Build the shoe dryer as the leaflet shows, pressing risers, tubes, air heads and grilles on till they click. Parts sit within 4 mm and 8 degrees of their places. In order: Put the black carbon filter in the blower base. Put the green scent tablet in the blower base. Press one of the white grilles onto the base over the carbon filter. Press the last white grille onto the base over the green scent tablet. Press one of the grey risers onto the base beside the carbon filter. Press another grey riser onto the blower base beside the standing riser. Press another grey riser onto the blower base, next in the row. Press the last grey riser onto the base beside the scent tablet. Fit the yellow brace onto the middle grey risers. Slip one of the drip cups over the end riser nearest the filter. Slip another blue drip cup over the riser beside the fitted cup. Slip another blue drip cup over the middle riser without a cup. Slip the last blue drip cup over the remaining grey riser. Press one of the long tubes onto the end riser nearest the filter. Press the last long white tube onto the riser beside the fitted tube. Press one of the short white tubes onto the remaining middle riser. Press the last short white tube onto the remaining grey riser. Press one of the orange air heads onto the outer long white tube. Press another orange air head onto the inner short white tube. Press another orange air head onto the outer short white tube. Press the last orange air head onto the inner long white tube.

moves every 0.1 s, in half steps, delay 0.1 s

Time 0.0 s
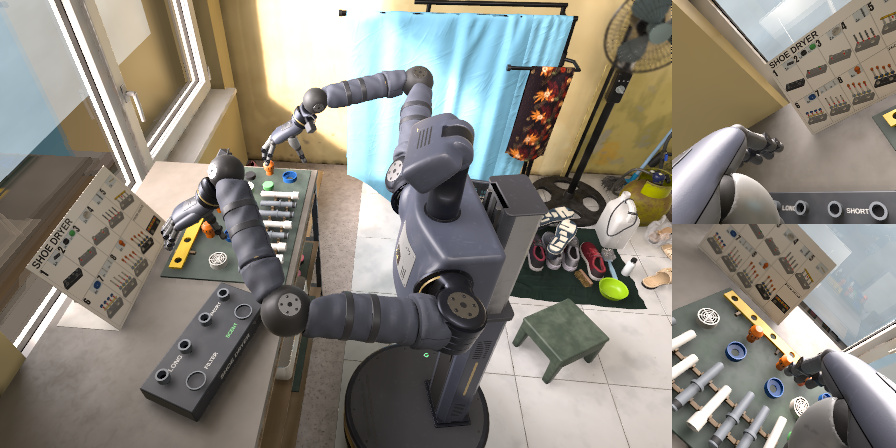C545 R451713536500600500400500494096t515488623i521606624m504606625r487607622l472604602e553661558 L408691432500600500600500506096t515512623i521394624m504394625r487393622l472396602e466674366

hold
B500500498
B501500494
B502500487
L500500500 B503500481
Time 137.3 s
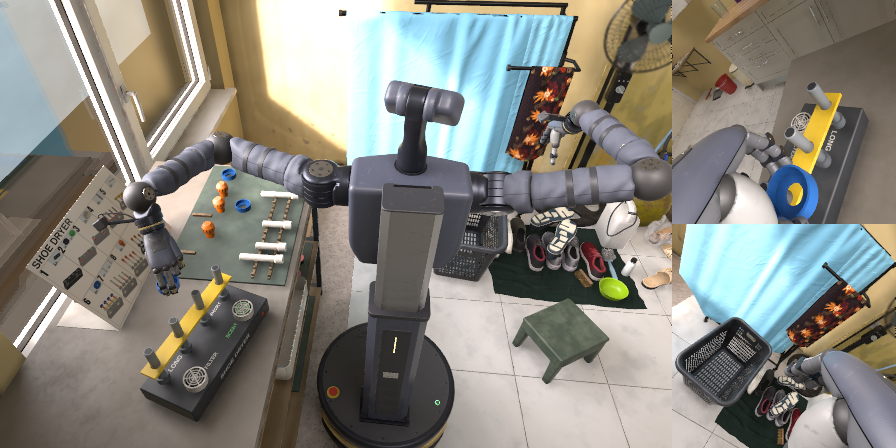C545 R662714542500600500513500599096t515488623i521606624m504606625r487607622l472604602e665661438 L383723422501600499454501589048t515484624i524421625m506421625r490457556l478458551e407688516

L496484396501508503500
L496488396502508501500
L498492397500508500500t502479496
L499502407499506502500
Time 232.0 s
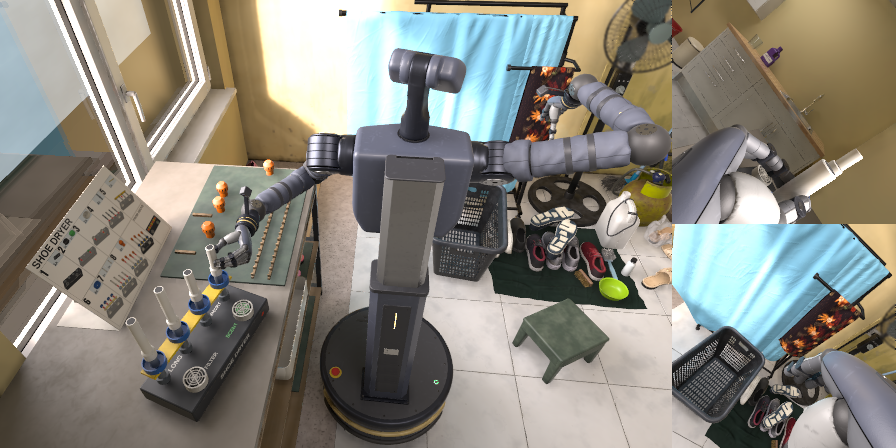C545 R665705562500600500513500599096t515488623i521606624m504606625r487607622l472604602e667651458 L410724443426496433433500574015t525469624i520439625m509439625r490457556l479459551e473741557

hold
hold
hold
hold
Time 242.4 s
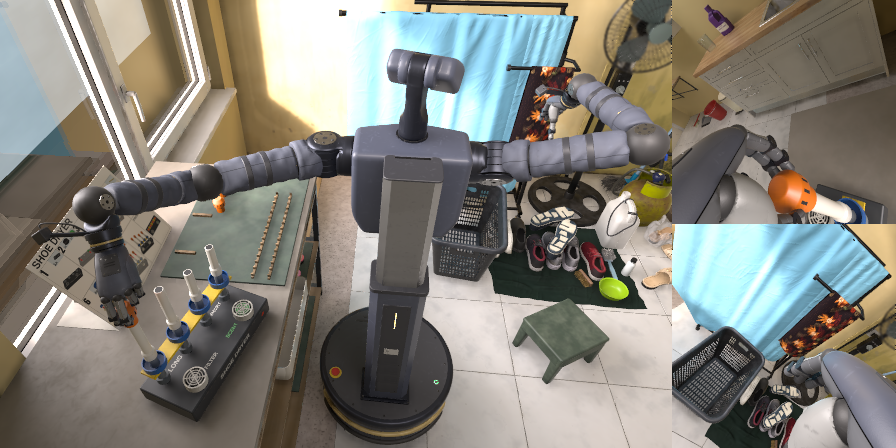C545 R665704562500600500513500599096t515488623i521606624m504606625r487607622l472604602e667651458 L381692381500600500464500593034t516477624i524428625m507428625r490457556l478458551e408679468

L500512500
L500514500
L498518499
L497500498
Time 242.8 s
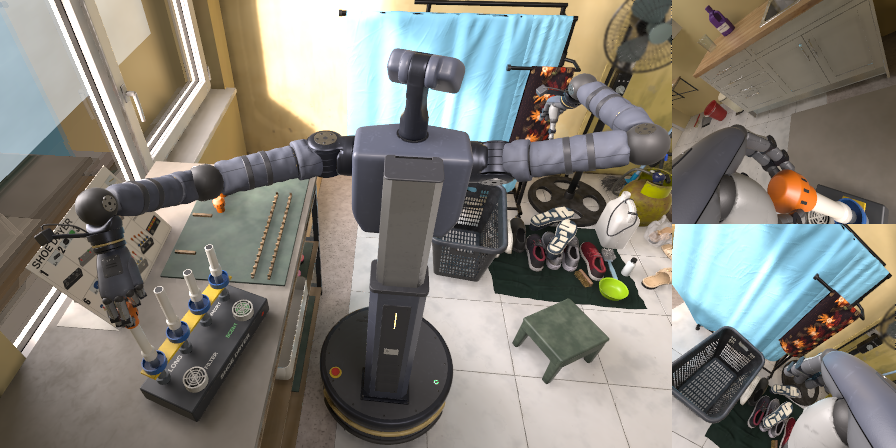C545 R665704562500600500513500599096t515488623i521606624m504606625r487607622l472604602e667651458 L381693381500600499464501593034t516477624i524428625m507428625r490457556l478458551e407680468

hold
hold
hold
hold
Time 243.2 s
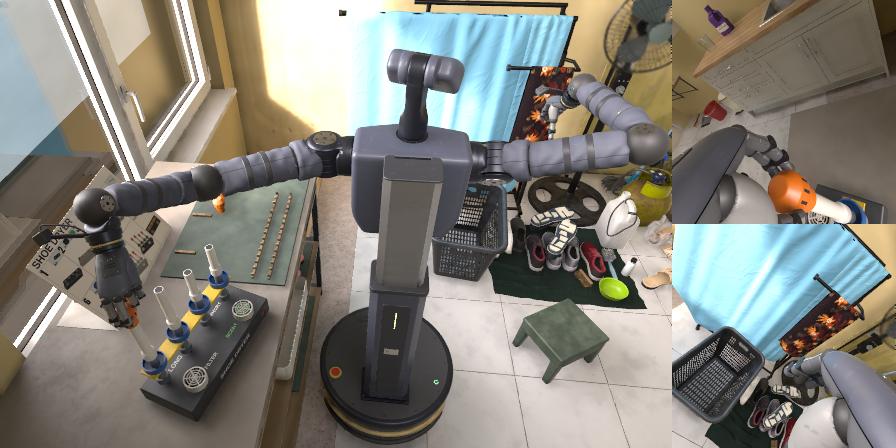C545 R665704562500600500513500599096t515488623i521606624m504606625r487607622l472604602e667651458 L381692381500600500464500593034t516477624i524428625m507428625r490457556l478458551e408680468

L500504500
Lt503472492i498514497m499514496
L499510502t505458482i498522494m499521492r500500501l500500501
L499514502t505454479i497524493m499523491
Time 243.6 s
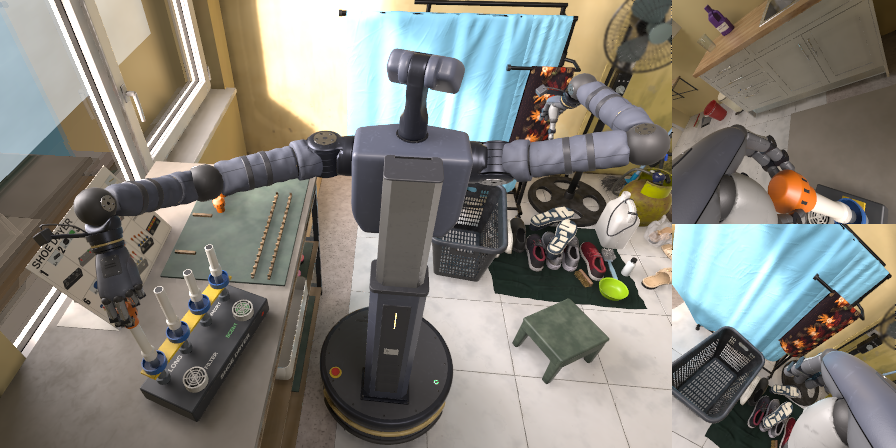C545 R665704562500600500513500599096t515488623i521606624m504606625r487607622l472604602e667651458 L381692381500600499464500593034t516477624i523429625m506428625r490457556l478458551e408680468

L497518501t505453478i497525492m499524490r500499500
L497522498l501500499
L497524498
L498520499
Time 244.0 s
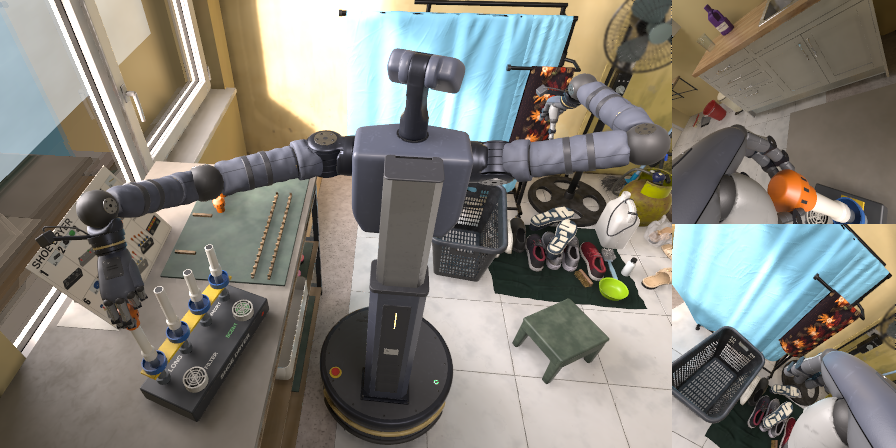C545 R665704562500600500513500599096t515488623i521606624m504606625r487607622l472604602e667651458 L381694381499600499464501593032t516476624i523429625m506429625r490457556l478458551e407681469

L498524499
L498528499
L497532498
L495536497
